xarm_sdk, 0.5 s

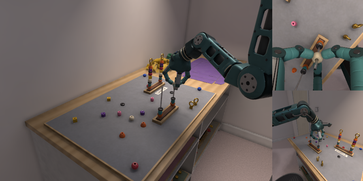R 380 -154 138, 16 -10 -98, -99 -1 -16, 19, tips 0 -18 136, 15 9 136, -15 9 136. Base. Camera 45 607 510, 53 -73 -44, -80 -59 2
arm.set_servo_cartesian([379.6, -154.0, 137.7, -170.8, -5.5, -90.4])
arm.set_gripper_position(108)
arm.move_thumb(0.0, -17.8, 136.2)
arm.move_index(15.3, 8.8, 135.8)
arm.move_middle(-15.3, 8.8, 135.8)
base.move(0.0, 0.0, 0.0)

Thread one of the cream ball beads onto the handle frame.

arm.set_servo_cartesian([379.5, -155.3, 94.0, -170.6, -5.6, -90.4])
arm.set_gripper_position(24)
arm.move_thumb(0.0, -15.6, 134.3)
arm.move_index(13.2, 4.8, 134.2)
arm.move_middle(-12.4, 4.9, 133.8)
base.move(0.1, 0.0, 0.0)
